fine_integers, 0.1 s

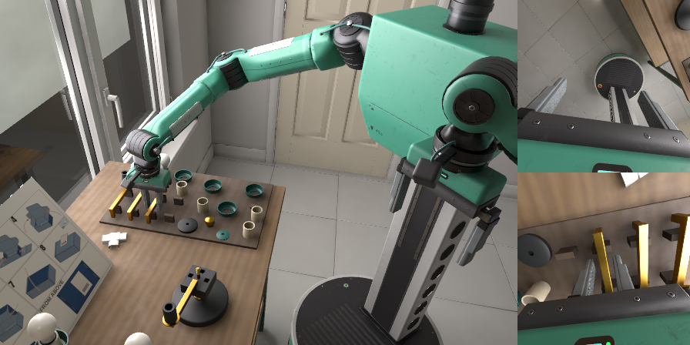R 605 -438 46, 0 0 -100, 72 -69 0, 28. L 411 252 443, 0 0 -100, 0 -100 0, 110. Base. Camera 850 454 840, -45 -66 -60, -84 54 4
60538,-43758,4611,28866,12373,-31,2783,41091,25235,44313,-31404,-8,29,11000,0,0,0

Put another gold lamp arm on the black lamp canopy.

60531,-43737,4663,28862,12378,-14,28,41105,25250,44304,-31407,-9,44,11000,-13,-10,-1
